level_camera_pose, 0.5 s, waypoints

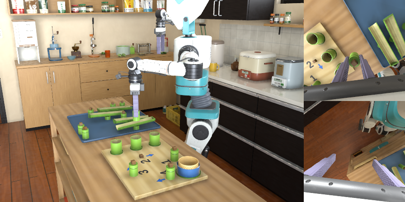R 61 282 2172, 0 100 0, -23 0 -97, 128. L -87 506 1448, 0 100 0, -2 0 100, 34. Base. Camera 656, 0 29 96, 100 1 0
R515570793500600500477500403128 L478627612500600500498500600034 B500500500

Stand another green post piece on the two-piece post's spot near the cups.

L485634565500600500510500599027
